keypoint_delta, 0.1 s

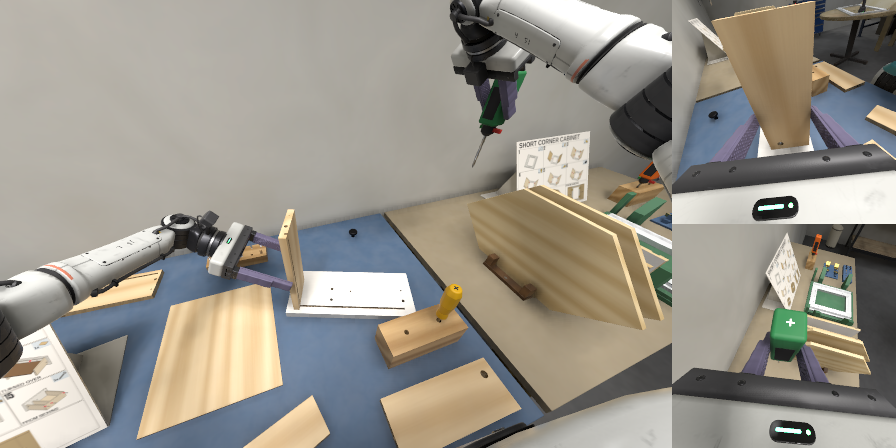R 377 125 572, 63 70 33, 46 1 -89, 42. L -112 433 359, 90 43 -3, -3 0 -100, 95. Base. Camera 568, 0 63 77, 100 0 0

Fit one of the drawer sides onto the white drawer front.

R499500502505501492496500509 L503511499495509510494509490 B500500500
